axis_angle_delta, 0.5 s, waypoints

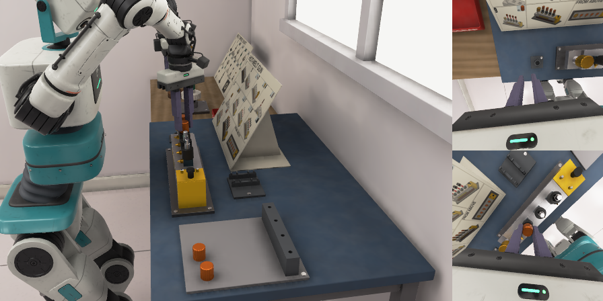R 372 -23 152, 1 0 -100, -84 -54 -1, 27. L 353 284 180, 0 0 -100, 7 -100 0, 21. Base. Camera 294 -1216 627, 15 89 -43, 99 -17 -1

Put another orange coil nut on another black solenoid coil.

right position: 0.0 -0.1 -0.1; rotation: -0.20 0.31 0.93 0.2; gripper: 4.2
left position: 0.1 -0.1 0.0; rotation: 0.01 0.26 0.96 0.5
base: 0.0 0.0 0.0
